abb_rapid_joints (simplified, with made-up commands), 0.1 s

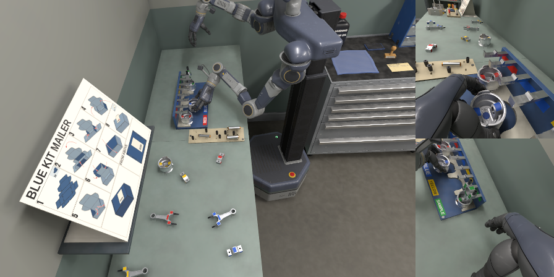R joints 74 80 -56 97 86 -103 -6, 421 -367 242, -23 -11 -97, 87 41 -26, 96, tips 15 -12 123, 21 106 124, 4 106 125, -13 107 122, -28 104 102. L joints -25 35 -37 75 -35 -106 142, 529 -17 50, 67 -11 -74, -16 -99 0, 61, tips 15 -8 124, 24 -84 125, 6 -85 125, -10 -43 56, -22 -42 51. Torso joints 591. Base. Camera 520 1110 1074, -2 -64 -77, -99 14 -9
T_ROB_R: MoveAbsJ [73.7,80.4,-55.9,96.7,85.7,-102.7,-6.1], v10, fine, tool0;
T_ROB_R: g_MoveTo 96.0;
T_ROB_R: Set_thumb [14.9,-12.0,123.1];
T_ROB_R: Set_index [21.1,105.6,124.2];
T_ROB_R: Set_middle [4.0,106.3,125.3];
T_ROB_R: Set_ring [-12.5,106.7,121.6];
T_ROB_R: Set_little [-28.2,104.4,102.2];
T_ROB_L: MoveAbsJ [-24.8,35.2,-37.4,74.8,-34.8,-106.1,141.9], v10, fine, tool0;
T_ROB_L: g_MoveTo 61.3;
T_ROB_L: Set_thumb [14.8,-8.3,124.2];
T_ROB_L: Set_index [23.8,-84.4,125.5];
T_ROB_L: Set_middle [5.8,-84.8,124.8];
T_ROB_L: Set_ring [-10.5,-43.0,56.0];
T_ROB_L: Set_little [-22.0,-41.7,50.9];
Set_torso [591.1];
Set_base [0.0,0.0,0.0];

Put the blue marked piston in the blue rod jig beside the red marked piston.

T_ROB_R: MoveAbsJ [73.8,80.4,-55.9,96.8,85.7,-102.7,-6.1], v10, fine, tool0;
T_ROB_L: MoveAbsJ [-25.2,37.5,-36.1,70.8,-33.5,-103.7,142.1], v200, fine, tool0;
T_ROB_L: g_MoveTo 46.7;
T_ROB_L: Set_thumb [17.8,-37.4,120.4];
T_ROB_L: Set_index [22.7,-68.7,123.6];
T_ROB_L: Set_middle [5.5,-70.0,121.9];
T_ROB_L: Set_ring [-10.7,-43.2,55.9];
T_ROB_L: Set_little [-21.6,-41.7,50.8];
